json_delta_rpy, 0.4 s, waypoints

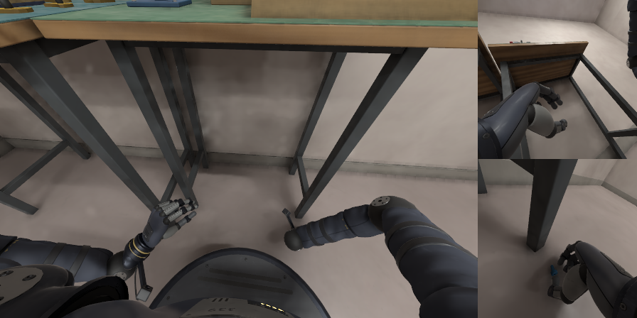R 426 -246 11, 24 9 -97, 37 -93 0, 13, tips 17 27 106, 17 66 108, 6 43 74, -10 40 66, -22 39 59. L 316 173 379, 72 -64 -27, -22 16 -96, 30, tips 15 -25 125, 24 -70 125, 6 -69 126, -10 -40 66, -21 -40 59. Base. Camera 128 10 832, 67 8 -74, 12 -99 0

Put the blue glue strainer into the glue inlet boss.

{"right": {"position": {"x": -0.3, "y": -0.1, "z": 4.6}, "rotation": {"roll": 0.0, "pitch": 0.0, "yaw": -2.3}, "thumb": {"thumb_x": 0.1, "thumb_y": 0.6, "thumb_z": 0.0}, "index": {"index_x": -0.8, "index_y": 0.2, "index_z": -0.1}, "middle": {"middle_x": 0.0, "middle_y": 0.1, "middle_z": 0.2}, "ring": {"ring_x": 0.0, "ring_y": 0.0, "ring_z": 0.1}, "little": {"little_x": 0.2, "little_y": 0.2, "little_z": -0.7}}, "left": {"position": {"x": -0.1, "y": 0.0, "z": 0.2}, "thumb": {"thumb_x": 0.1, "thumb_y": 0.0, "thumb_z": 0.0}, "middle": {"middle_x": 0.0, "middle_y": -0.1, "middle_z": 0.0}, "ring": {"ring_x": -0.1, "ring_y": 0.1, "ring_z": -0.4}, "little": {"little_x": 0.2, "little_y": 0.0, "little_z": 0.0}}}
